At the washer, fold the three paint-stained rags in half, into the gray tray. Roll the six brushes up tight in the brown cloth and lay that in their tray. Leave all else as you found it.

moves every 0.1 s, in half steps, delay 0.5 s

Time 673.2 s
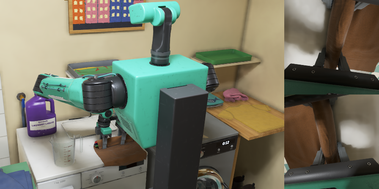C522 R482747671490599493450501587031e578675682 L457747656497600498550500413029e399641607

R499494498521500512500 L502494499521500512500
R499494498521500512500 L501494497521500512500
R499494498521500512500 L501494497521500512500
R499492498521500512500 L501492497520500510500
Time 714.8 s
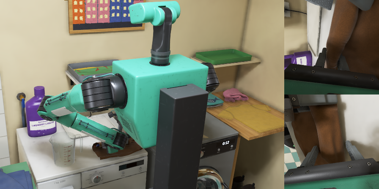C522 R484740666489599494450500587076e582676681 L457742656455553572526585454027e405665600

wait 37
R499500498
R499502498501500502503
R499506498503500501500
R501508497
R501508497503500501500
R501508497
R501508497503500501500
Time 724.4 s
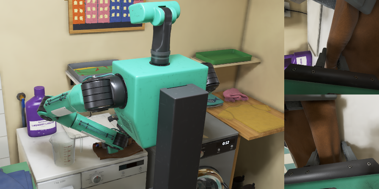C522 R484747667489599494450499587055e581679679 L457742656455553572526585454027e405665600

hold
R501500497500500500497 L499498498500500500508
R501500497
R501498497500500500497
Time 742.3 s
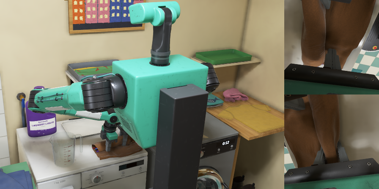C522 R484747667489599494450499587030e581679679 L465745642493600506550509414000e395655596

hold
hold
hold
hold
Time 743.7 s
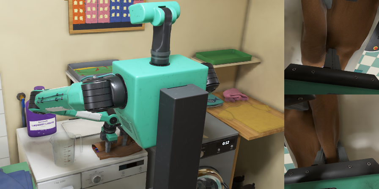C522 R484747667489599494450499587030e581679679 L465747643493600506550509414000e395656596

hold
hold
hold
hold
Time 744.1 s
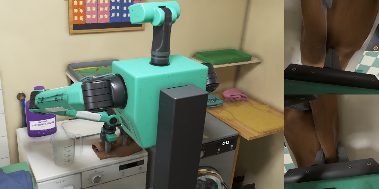C522 R484747667489599494450499587030e581679679 L465747643493600506550509414000e395656596

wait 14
L501498497500500500506
L501500497
L501500497500500500507
L501500497
L503502495500502500504
L504502492
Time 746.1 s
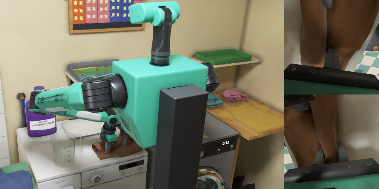C522 R484747667489599494450499587030e581679679 L465747643493600506550509414000e395656596

L504502492498500501505
L502502493
L502502493500500500505
L503500491
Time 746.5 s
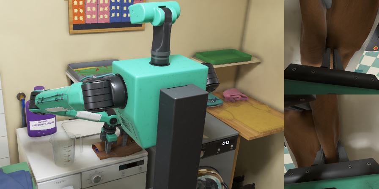C522 R484747667489599494450499587030e581679679 L465747643493600506550509414008e395656596

L503502491500500500505
L502502493
L502502493498500501505
L502502493
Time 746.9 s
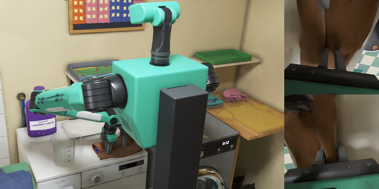C522 R484747667489599494450500586030e581679679 L465747642493600505549508413016e395656596

L504502492500500500503
L504502492500500500500
L502502493
hold
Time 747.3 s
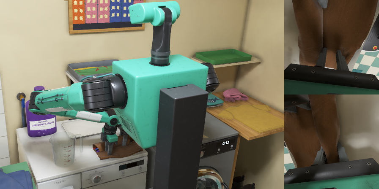C522 R484747667489599494450500586030e581679679 L466747641493600506549508413026e395657596

hold
hold
hold
hold
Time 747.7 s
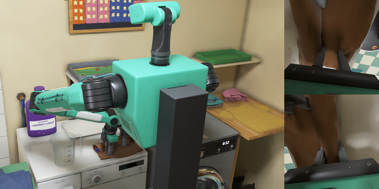C522 R484747667489599494450500586030e581679679 L466747640493600505549508413033e395657596

hold
hold
hold
hold
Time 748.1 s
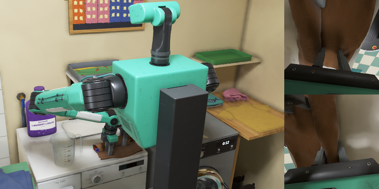C522 R484747667489599494450500586030e581679679 L466747640493600505549508413033e395657596

hold
hold
hold
hold
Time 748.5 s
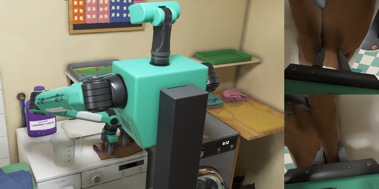C522 R484747667489599494450500586030e581679679 L466747640493600505549508413033e395657596

hold
hold
hold
hold
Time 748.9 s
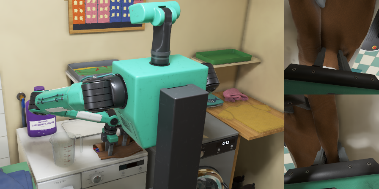C522 R484747667489599494450500586030e581679679 L466747640493600505549508413033e395657596

hold
hold
hold
hold
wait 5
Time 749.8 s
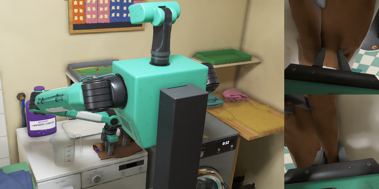C522 R484747667489599494450500586030e581679679 L466747640493600505549508413033e395657596

hold
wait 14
R500500500500500500496
R500500500500500500509
hold
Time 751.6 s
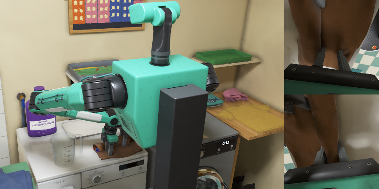C522 R484747667489599494450500586030e581679679 L466747640493600505549508413033e395657596

hold
hold
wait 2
R501500497502502499496
R501500497502502499509
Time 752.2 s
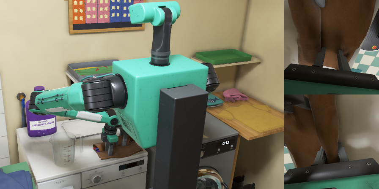C522 R484747667489599494449500586030e581679679 L466747640493600505549508413033e395657596

R499500498500500500497 L501504496
hold
hold
hold
R502498499500502500509
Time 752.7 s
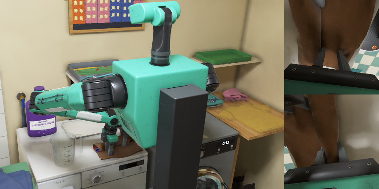C522 R484747667489599495450499587029e581679679 L466747640493600505549508413033e395657596

hold
R500500500500500500509
R499500498
R499500498502500499509
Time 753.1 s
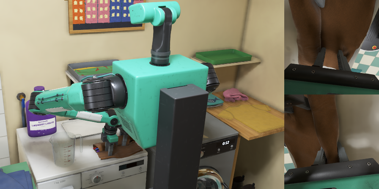C522 R484747667489599494449500586029e581679679 L466747640493600505549508413033e395657596

hold
hold
hold
hold
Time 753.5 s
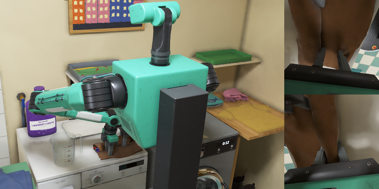C522 R484747667489599494450500586030e581679679 L466747640493600505549508413033e395657596

L501504496500500500506
hold
R502498499500502500509 L501504496498500501511
L502504493
L502504493497500499511
R499500498 L502504493
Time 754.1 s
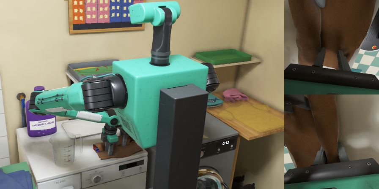C522 R484747667489599495449499586030e581679679 L466747640493600505549508413033e395657596

L501504496500500500506
L503504495498500501500
hold
hold
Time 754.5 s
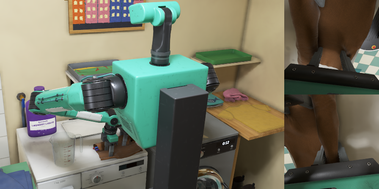C522 R484747667489599494450500587030e581679679 L466747640493600504549507413048e395657596

hold
R499496498500500500510
R499494498500500500512
R499492498
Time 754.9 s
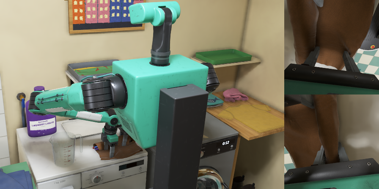C522 R484747667490599495450499587030e581679679 L467747639494600503549506413064e395657596

R501490497500500500504
R501488497
R499484498
R499478498
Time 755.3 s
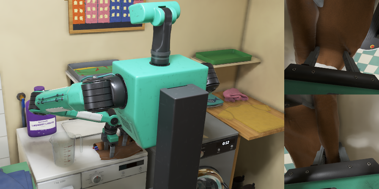C522 R484747667490599494450500587040e581679679 L467747639494600503549505413064e395657596

R501474497501500502500
R503472497
R503474497
R502476493
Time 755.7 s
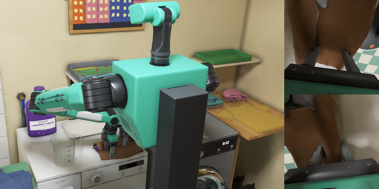C522 R484745667490599494450500587046e581678680 L467747639494600502549505413064e395657596

R503478491503500501500
R508484485
R512490479502500499497
R514494477502500499496
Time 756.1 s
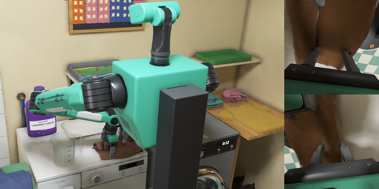C522 R484740667489599495450499587046e582677681 L467747639494600502549505413064e395657596

R514496477
R514498477501500502497
R513500475
R513504475503500501500
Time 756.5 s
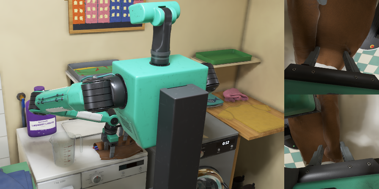C522 R485736665488599496450498587046e583676681 L467747639494600502549505413064e395657596

R514506477
R512508477503500501500
R512508479503500501497
R511506482503500501500
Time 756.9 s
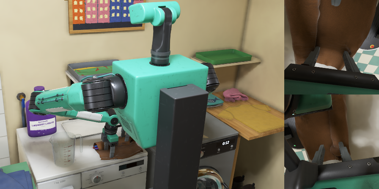C522 R488735661488599497450497587039e585676681 L467747639494600502549505413065e395657596

R506504487503500501500
R504502492
hold
hold
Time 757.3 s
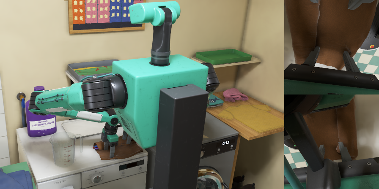C522 R490737656487599498450495587039e587678679 L467747639494600502549505413065e395657596

hold
hold
hold
hold
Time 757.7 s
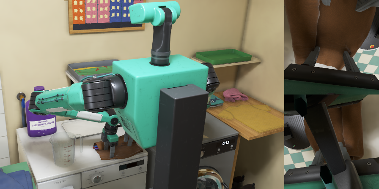C522 R492738654486599500451493587036e588679678 L467747639494600502549505413065e395657596

hold
hold
R499502498
R499506498
R501510497
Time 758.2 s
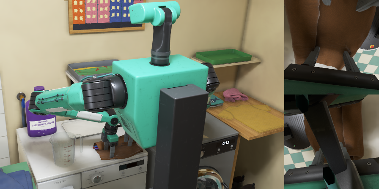C522 R492738653486599500451493587036e589679678 L467747639494600502549505413065e395657596

R501510497
R501510497
R499510498
R499510498
R502510499
R502510499
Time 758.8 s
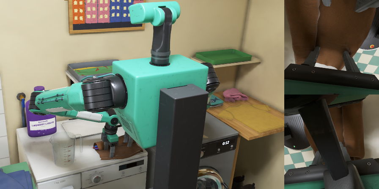C522 R492739653486599500450493587036e588679678 L467747639494600502549505413065e395657596

R500510500
R499510498
R499510498
R501506497
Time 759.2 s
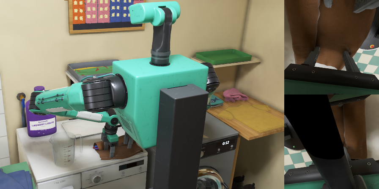C522 R492742653486599500450493587036e588680677 L467747639494600502549505413065e395657596

R501502497
hold
hold
hold
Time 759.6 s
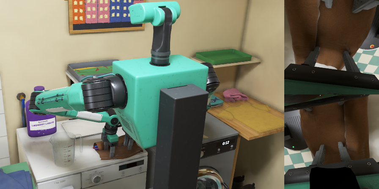C522 R492744653486599500450493587036e589681677 L467747639494600502549505413065e395657596

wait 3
R499502498
hold
R499504498
R500504500
R499504498
R499504498
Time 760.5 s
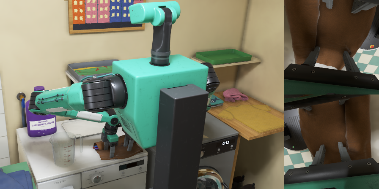C522 R492745653486599500450493587036e589681676 L467747639494600502549505413065e395657596

R499504498
R500504500
hold
hold
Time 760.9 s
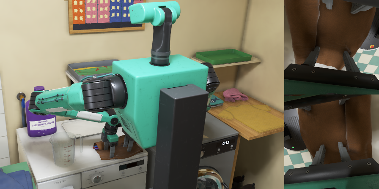C522 R491746653486599500450493587036e588682676 L467747639494600502549505413065e395657596

hold
hold
hold
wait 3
R500504500503500501504 L499502498502500499503
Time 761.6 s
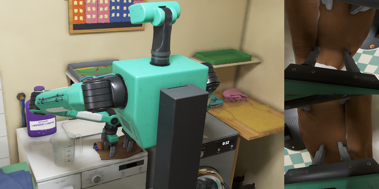C522 R491747653486599499450494587036e588682676 L467747639494600502549505413065e395657596

R499504503 L497502499
R498504501500500500503 L498504501
R499504503
R499504503500500500503 L498502501500500500504
R499502503
R499502503503500501503 L498502501
R497502503 L498502501
